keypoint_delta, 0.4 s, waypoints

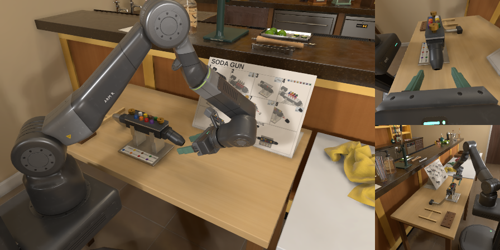R -12 560 753, -73 52 44, 52 0 86, 70. Base. Camera 1416, -1 54 84, 100 2 0

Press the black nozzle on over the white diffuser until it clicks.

R512438492524537486524537486 B500500500
